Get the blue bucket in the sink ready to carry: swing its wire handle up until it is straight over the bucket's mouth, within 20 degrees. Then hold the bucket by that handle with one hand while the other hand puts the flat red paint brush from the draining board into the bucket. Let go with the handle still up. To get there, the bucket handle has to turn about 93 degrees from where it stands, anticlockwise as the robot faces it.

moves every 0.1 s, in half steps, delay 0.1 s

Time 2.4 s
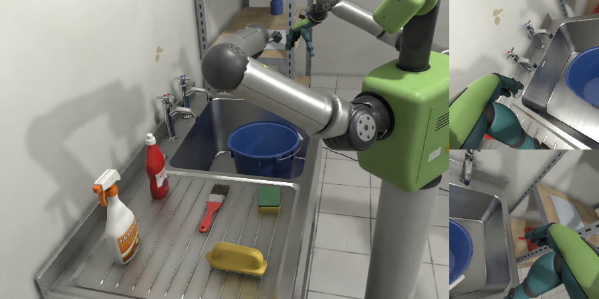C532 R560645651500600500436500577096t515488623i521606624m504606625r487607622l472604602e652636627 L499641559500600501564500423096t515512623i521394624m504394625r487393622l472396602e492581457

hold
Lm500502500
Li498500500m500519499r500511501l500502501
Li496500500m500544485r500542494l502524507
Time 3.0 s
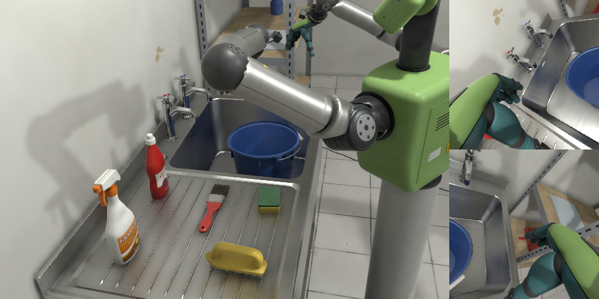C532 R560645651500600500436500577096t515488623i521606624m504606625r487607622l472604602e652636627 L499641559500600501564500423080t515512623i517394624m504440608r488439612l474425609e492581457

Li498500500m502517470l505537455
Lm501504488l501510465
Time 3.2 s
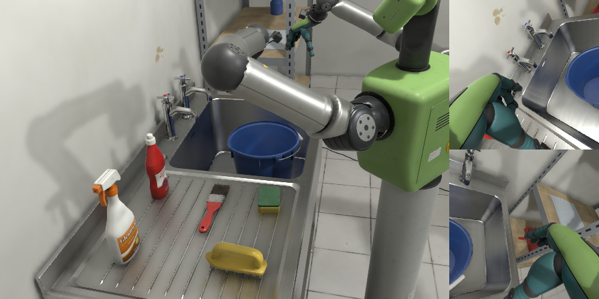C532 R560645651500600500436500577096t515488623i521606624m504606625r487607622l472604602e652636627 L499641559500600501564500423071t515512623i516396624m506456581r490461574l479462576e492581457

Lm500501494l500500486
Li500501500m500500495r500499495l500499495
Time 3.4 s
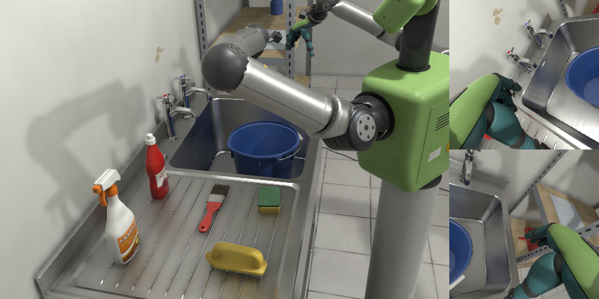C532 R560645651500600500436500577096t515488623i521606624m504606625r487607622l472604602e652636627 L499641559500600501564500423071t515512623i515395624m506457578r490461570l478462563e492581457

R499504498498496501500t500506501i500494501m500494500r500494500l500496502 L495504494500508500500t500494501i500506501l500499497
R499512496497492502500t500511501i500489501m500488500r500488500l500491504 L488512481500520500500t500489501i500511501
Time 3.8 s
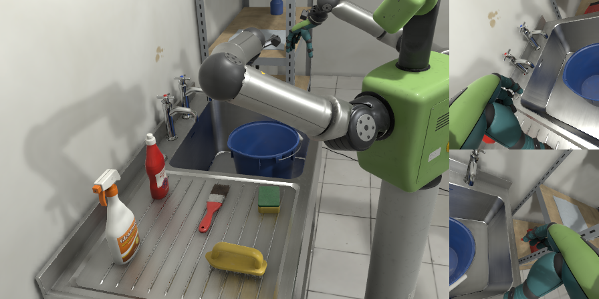C532 R560648651498600498431500573082t515498624i521595626m504596625r488596622l472596606e653638627 L496644555500600501553501415055t515502624i515407625m506456574r490460566l478461560e489588450

R497536490492476509500t500512500i500489500m500488500r500488500l501495503 L467532450501548502500t500488500i500513500
R497540490490472510500t500512500i500489500m500488500r500488500l501490503 L467532447501552502500t500487500i500513500
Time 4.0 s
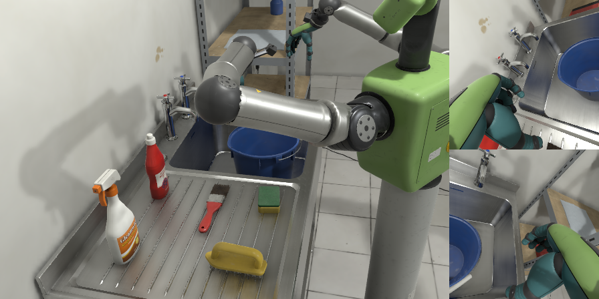C532 R560651649495600495425500566067t515505624i521587626m504588625r488588622l472595607e656642627 L492647549499600502537502407043t515494624i516415625m506457574r490460566l478461560e487600441

R497542490489470508500t500505500i500498500m500499500r500494500l500490502 L467532447501552502500t500488500i500505500
R497542490489470508500t501516499i500493500m500497500r500496500l500492501 L466532448501552502500t500496500i500505500
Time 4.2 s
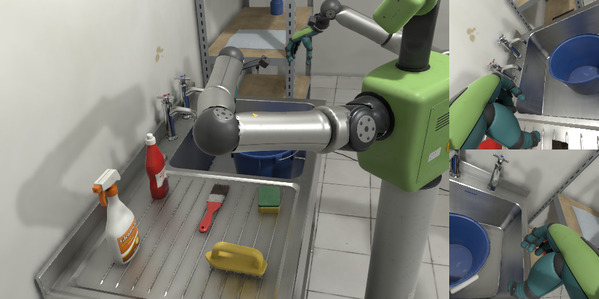C532 R559656648493599490418500557057t515511624i521582626m504583625r488582622l473586609e658645626 L489650543499600503518503402032t515487624i516422625m506457574r490460566l478461560e486613434

R496542488490470510500t500503500i500498500m500497500l500496500 L466532448501552502500t500498500
R496544488490470510500t500508499i500494499m500495499r500499500 L465534446500554503500t500498500
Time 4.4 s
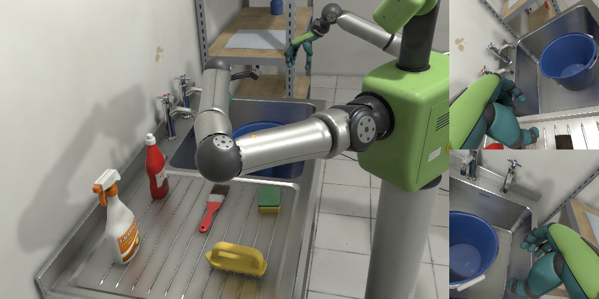C532 R559661646491598485412499547047t516519624i521579626m504582625r488581622l473583609e660649625 L485654538499600504498504400030t515485624i516424625m506457574r490460566l478461560e487624429

R497544490490472510500t499495500i500501500m500498500 L465534446500554503500t500501500i499500500
R496542491488472511500i500501500 L465532446500554503500t500493499i500508499m500500499r500500499l501500499
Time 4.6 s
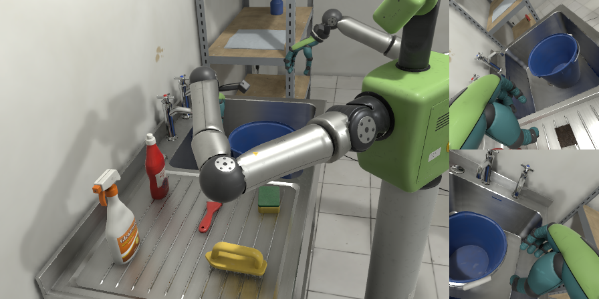C532 R558665645489598481407497537045t515518624i521578625m504580625r488581622l473582609e661652624 L481658532499600504478504402029t515484624i515424625m506457574r490460566l478461560e488632427

R494544489487470510500 L465532446500554503500t500498500i500501500m500500501r499500500l501500500
R495544486489470508500t500498500 L465532446500552503500t500493499i500506499m500500499r500500499l500500499
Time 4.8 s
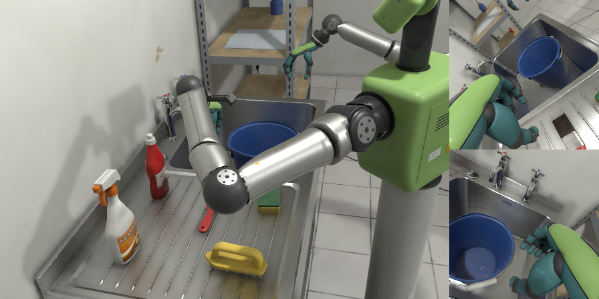C532 R558670644488596475404495527051t515514624i521580625m504580625r488581622l473582609e660656624 L477661526498600505459504409023t515481624i515428625m506457574r490460566l479461559e489637426

R495546486490470510500 L465532446501552502500t500501500i500497500m500500501r500500501l500501500
R496544488490470510500 L465532446501552502500
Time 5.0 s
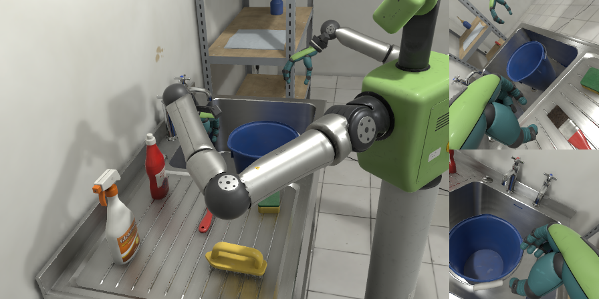C532 R557675642488595470402492515051t515514624i521580625m504580625r488581622l473582609e659659622 L473665520499600506442504418021t515479624i515429625m506457574r490460566l478461559e489639425

R494544489489470508500 L465532446500554503500i500496501l500500501
R494544489489470508500 L465532446500552503500
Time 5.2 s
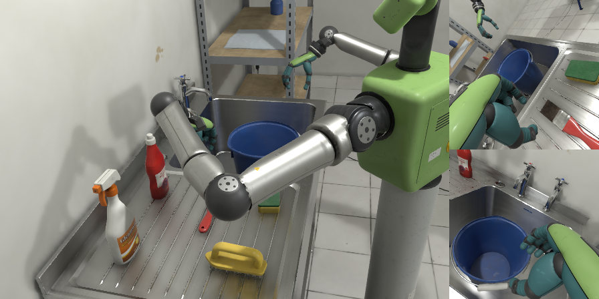C532 R556680641488593465401489504051t515514624i521580625m504580625r488581622l473582609e657663622 L469668514499600507427504432025t515481624i515425625m506457574r490460566l479461559e489638426

R496544488490470510500 L465532446500552503500
R496544488490470510500 L465532446500552503500
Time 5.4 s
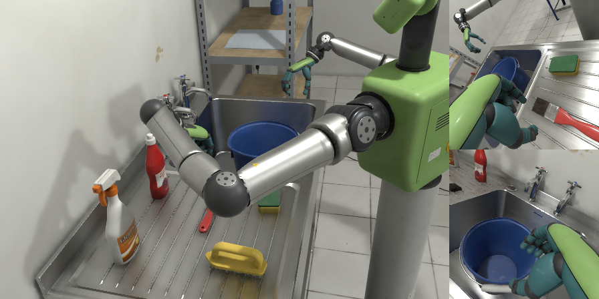C532 R556684639489591460401485494051t515514624i521580625m504580625r488581622l473582609e654665620 L466672508500600508415504447026t515482624i515424626m506457574r490460567l478461560e488635426

R493546488489470508500e465514494 L467534447500554503500
R493546488490470507500 L470536450500554503500e488456521
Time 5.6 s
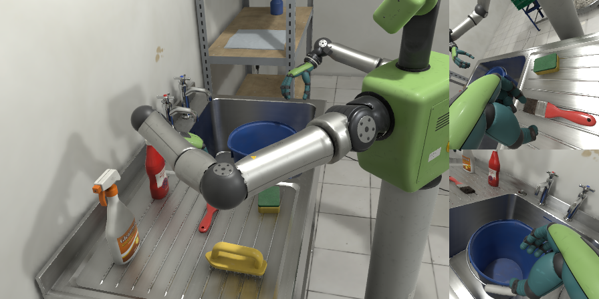C532 R555689637491589455403481483051t515514624i521580625m504580625r488581622l473582609e650667620 L462675503500600508406503465026t515482624i515424626m506457574r490460567l478461560e487630428

R494546489492470509500 L476540455500552503500
R496548488492470509500 L484546459501552502500
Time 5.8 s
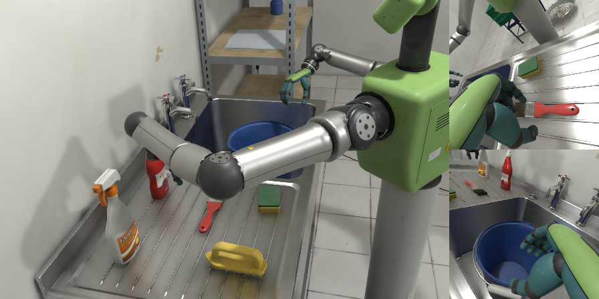C532 R555694636493587451407477473051t515514624i521580625m504580625r488581622l473582609e645668619 L459680498501600508401502484026t515482624i515424626m506457574r490460567l478461560e486626430

R496546488490474507500 L498554467501550502500
R497542490492478506500 L513564478500548503500
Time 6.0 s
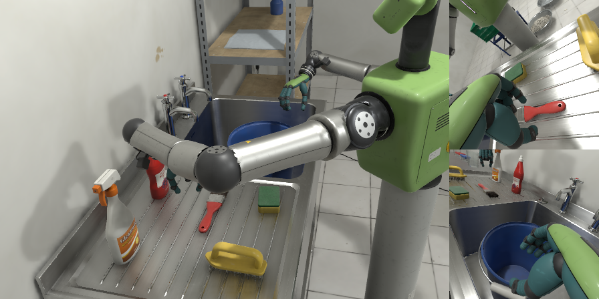C532 R555699635496585447411473464051t515514624i521580625m504580625r488581622l473582609e640669617 L459686494502600509400501503026t515482624i515424626m506457574r490460567l478461560e485624432

R500534493494484505500 L522562489500540503500
R501526494497488502500 L521548494501528502500
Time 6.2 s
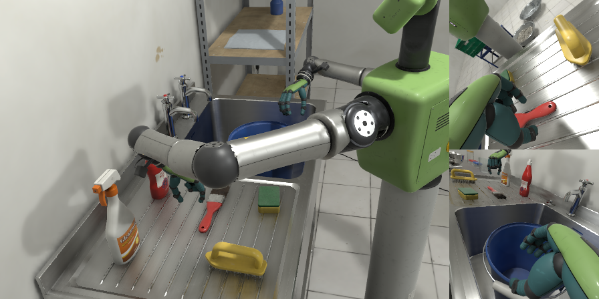C532 R554703634497583445414470459051t515514624i521580625m504580625r488581622l473582609e636670616 L461693492502600508402500519026t515482624i515424626m506457574r490460567l478461560e484623434

R499516496498494501500 L513528498500516500500
R499506498 L507512500
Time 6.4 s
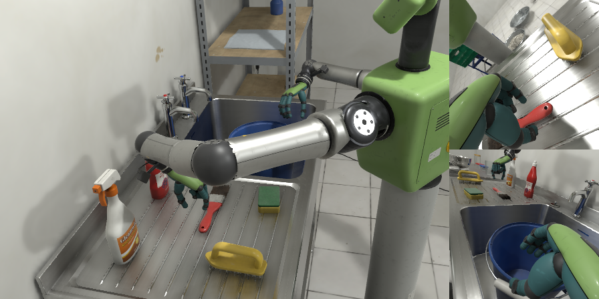C532 R554705633498583444415469457051t515514624i521580625m504580625r488581622l473582609e634670616 L463696492502600508403500526026t515482624i515424626m506457574r490460567l478461560e484623435

L501502502
L500500500
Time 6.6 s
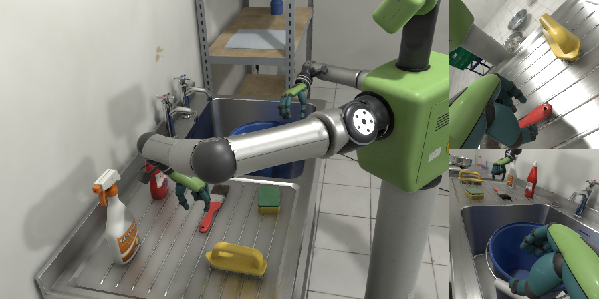C532 R554705633498583444415469457051t515514624i521580625m504580625r488581622l473582609e634670616 L463697492502600508403500526026t515482624i515424626m506457574r490460567l478461560e484622435

hold
hold
L499500496503500500500
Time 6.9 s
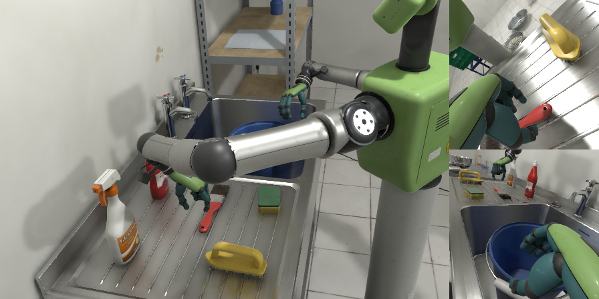C532 R554705633498583444415470457051t515514624i521580625m504580625r488581622l473582609e634670616 L463697492502600508403500526026t515482624i515424626m506457574r490460567l478461560e484622435

L496500488503498500500
L497502482503496500500
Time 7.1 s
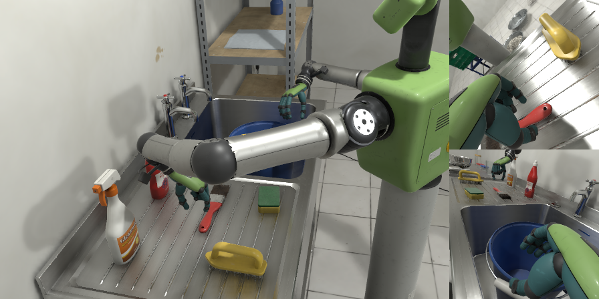C532 R554705633498583444415470457051t515514624i521580625m504580625r488581622l473582609e634670616 L463697492502600509403500526026t515482624i515424626m506457574r490460567l478461560e484624433

L497506480504496499500e512528473
L500512483507498500500e514532475
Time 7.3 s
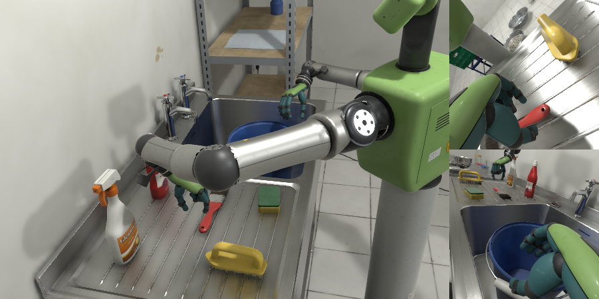C532 R554705633498583444415470457051t515514624i521580625m504580625r488581622l473582609e634670616 L462697489502599510403499524026t515482624i515424626m506457574r490460567l478461560e486628430

L502516489507498500500
L506518495508498497500e513552480
